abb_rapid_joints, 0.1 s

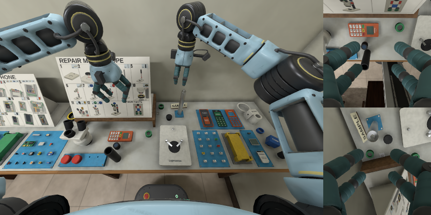R joints 100 18 -81 66 -86 105 64, 548 -88 1074, 0 0 -100, -97 25 0, 35, tips 19 -25 131, 19 25 131, -19 25 131, -19 -25 131. L joints 114 48 -91 108 -69 100 -28, 423 168 1087, 0 0 -100, 0 -100 0, 45, tips 19 31 131, 19 -30 131, -19 -30 131, -19 30 131. Torso joints 674. Base. Head 0 50. Camera 132 0 1369, 64 0 -77, 0 -100 0
T_ROB_R: MoveAbsJ [100.4,18.0,-80.8,66.4,-85.7,105.0,64.4], vmax, fine, tool0;
T_ROB_R: g_MoveTo 34.6;
T_ROB_R: Set_thumb [18.7,-25.4,131.3];
T_ROB_R: Set_index [18.6,25.4,130.9];
T_ROB_R: Set_middle [-18.6,24.7,130.6];
T_ROB_R: Set_ring [-18.6,-25.2,130.8];
T_ROB_L: MoveAbsJ [114.0,47.5,-91.4,108.3,-69.3,100.3,-27.6], vmax, fine, tool0;
T_ROB_L: g_MoveTo 44.8;
T_ROB_L: Set_thumb [18.6,30.6,131.0];
T_ROB_L: Set_index [18.6,-30.4,130.6];
T_ROB_L: Set_middle [-18.6,-30.4,130.6];
T_ROB_L: Set_ring [-18.6,30.4,131.1];
Set_torso [673.6];
Set_base [0.0,0.0,0.0];
Set_head [-0.1,49.9];

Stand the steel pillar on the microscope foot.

T_ROB_R: MoveAbsJ [99.8,18.1,-81.1,66.7,-86.0,104.4,64.4], vmax, fine, tool0;
T_ROB_R: g_MoveTo 34.5;
T_ROB_R: Set_index [18.6,25.3,130.8];
T_ROB_R: Set_middle [-18.6,25.1,130.4];
T_ROB_R: Set_ring [-18.6,-24.9,130.6];
T_ROB_L: MoveAbsJ [114.0,47.5,-91.4,108.2,-69.3,100.3,-27.6], vmax, fine, tool0;
T_ROB_L: Set_thumb [18.6,30.9,130.8];
T_ROB_L: Set_index [18.6,-30.8,130.7];
T_ROB_L: Set_middle [-18.6,-30.8,130.7];
T_ROB_L: Set_ring [-18.6,30.8,130.7];
Set_head [-0.2,49.9];
